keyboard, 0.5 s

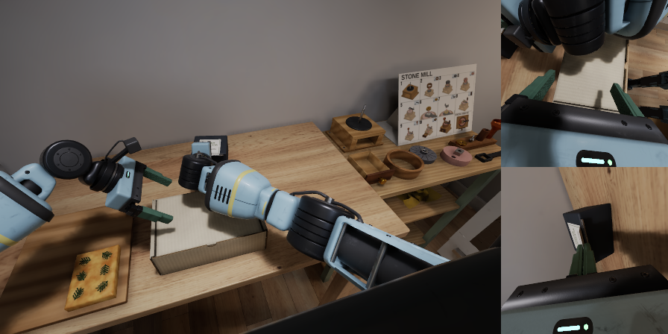R -139 493 590, -3 48 88, 2 88 -48, 0. L -201 437 362, 64 74 18, 25 2 -97, 104. Base. Camera 585, 0 68 73, 100 0 0

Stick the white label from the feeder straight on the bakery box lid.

R> d1 r37 s22 q1 x1 L> w1 x42
